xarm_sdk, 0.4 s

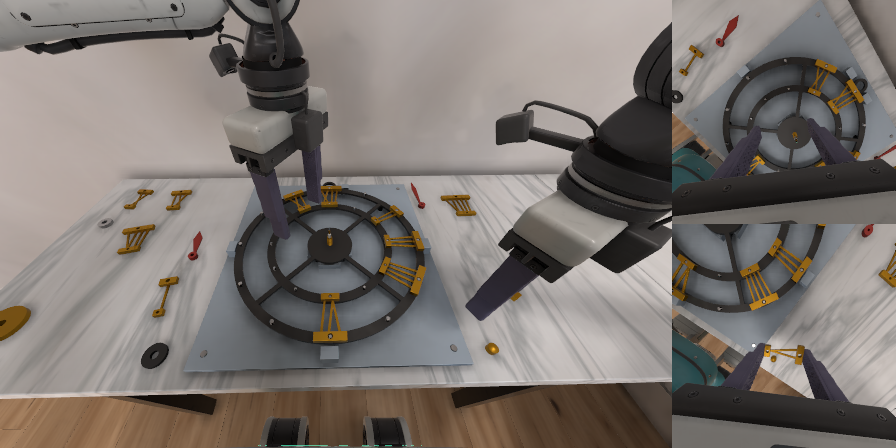R 292 -216 77, 0 0 -100, 50 -87 0, 67. L 420 60 109, 1 -1 -100, 88 -48 2, 82. Base. Head 0 46. Camera 150 0 357, 70 0 -72, 0 -100 0
right.set_servo_cartesian([291.7, -216.1, 77.4, 179.8, 0.2, 29.8])
right.set_gripper_position(446)
left.set_servo_cartesian([419.6, 59.9, 109.1, 179.1, -0.1, 61.6])
left.set_gripper_position(546)
base.move(0.0, 0.0, 0.0)
head.move(-0.1, 45.9)

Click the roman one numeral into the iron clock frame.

right.set_servo_cartesian([295.7, -147.0, 77.5, 180.2, 0.3, -10.1])
right.set_gripper_position(380)
left.set_servo_cartesian([377.0, 162.5, 81.5, 180.0, 0.1, 80.4])
base.move(-0.1, 0.0, 0.0)
head.move(-0.1, 45.8)
